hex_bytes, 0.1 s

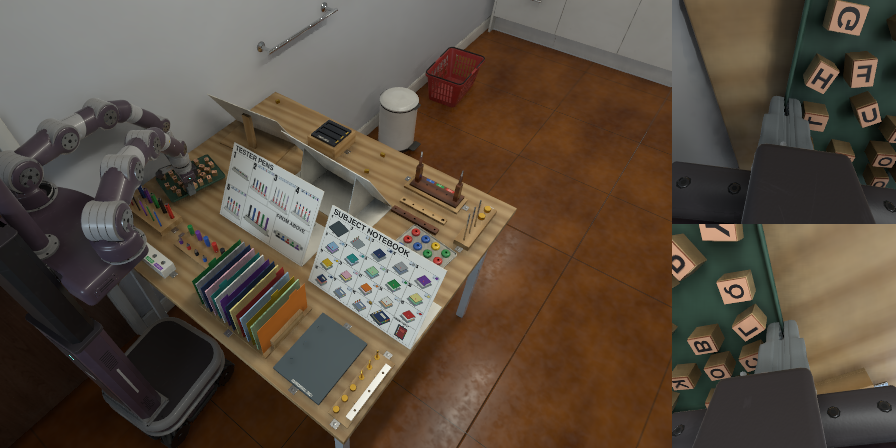R -618 1378 1324, -1 100 0, 59 1 -81, 3. L -709 1377 1465, 0 100 1, 59 0 -81, 3. Base. Camera 1420, -2 77 64, 100 3 0

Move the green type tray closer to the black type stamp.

8008037E2800800800FFF8038037E6800800800FFF800800800
